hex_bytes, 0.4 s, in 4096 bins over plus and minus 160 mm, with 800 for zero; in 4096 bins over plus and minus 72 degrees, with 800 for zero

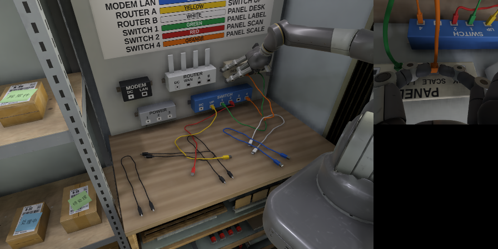R 275 487 1073, -29 82 50, -92 -9 -38, 12, tips 0 -21 158, 30 126 156, 0 15 159, -30 126 155. Base. Camera 711, -2 59 81, 100 4 0

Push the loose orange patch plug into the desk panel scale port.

800800800800800800DA08007E27FF8007F180E80082F80B8007F98167FC800800
